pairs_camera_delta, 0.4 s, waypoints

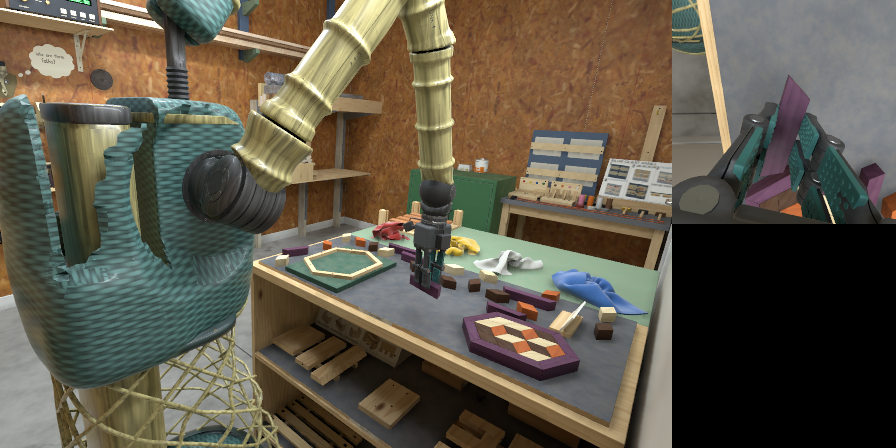R 240 141 976, -5 97 25, 87 -9 49, 23. Base. Camera 508, 4 -96 -27

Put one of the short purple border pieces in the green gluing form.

position x=-104 y=-29 z=+89 rotation rx=+1.3 ry=-24.0 rz=-6.3 grip=-10 | base forward=+0 left=+0 turn_left=+0.0
